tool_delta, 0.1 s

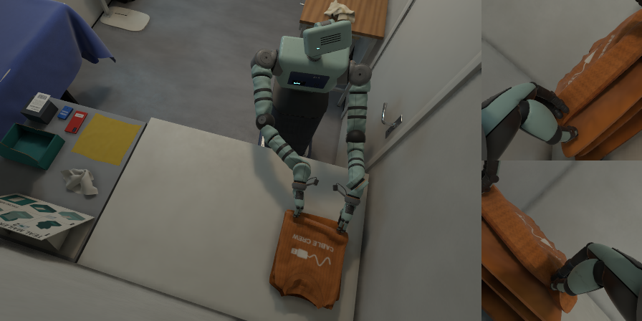R 258 1228 302, -10 84 -53, -15 -54 -83, 0, tips 11 33 105, 17 41 105, 3 41 106. L 443 1235 254, -14 89 -43, 27 45 85, 24, tips 12 -21 105, 18 -58 105, 3 -58 105. Base. Camera 1315, 1 91 42, 100 -1 0

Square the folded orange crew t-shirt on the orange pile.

R500500500t503523490i499487494m501493496 L500495502500500500501t500500500m500500500
